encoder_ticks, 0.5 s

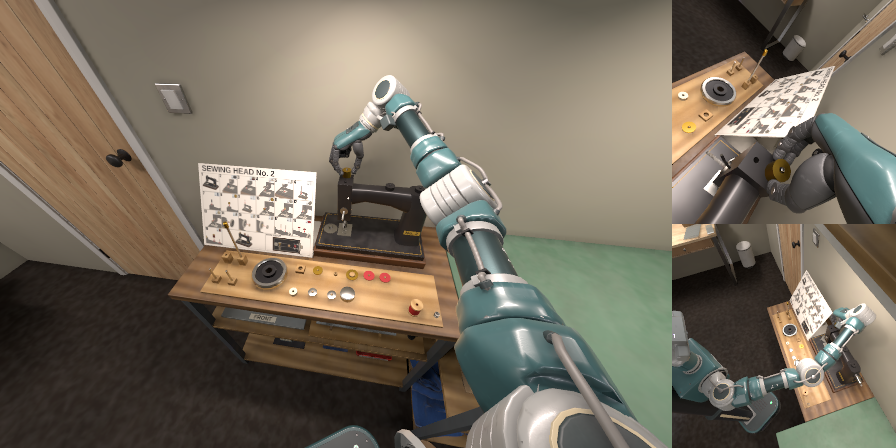R joints 83 34 -48 40 90 -94 -64, 684 -274 300, 0 0 -100, 36 93 0, 23, tips 15 25 124, 24 63 125, 7 64 125, -10 40 66, -22 39 60. Torso joints 727. Base. Head -21 44. Camera 133 -33 652, 67 -25 -69, -35 -94 0
2995,2436,1506,2501,3069,979,1318,23,15,25,124,24,63,125,7,64,125,-10,40,66,-22,39,60,727,0,0,2048,1813,2545

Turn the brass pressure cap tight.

2945,2510,1494,2678,3036,1086,1576,5,16,40,121,22,54,123,6,55,122,-10,40,63,-21,39,57,728,0,0,2048,1813,2545
